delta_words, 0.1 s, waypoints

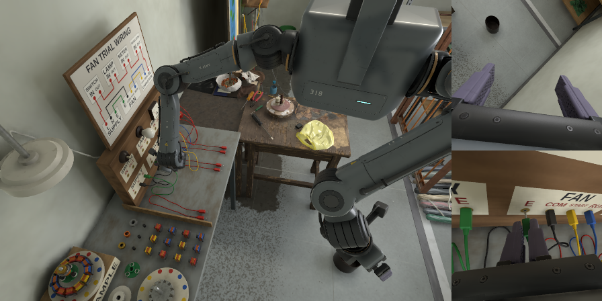R -361 941 739, -62 64 45, 21 -42 88, 12. L 322 653 205, 52 85 2, 39 -22 -89, 94. Camera 1040, -3 76 65, 100 4 0

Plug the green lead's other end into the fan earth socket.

R left 26 up 2 away 5 tipaway 0 close 12 L right 0 ccw 1
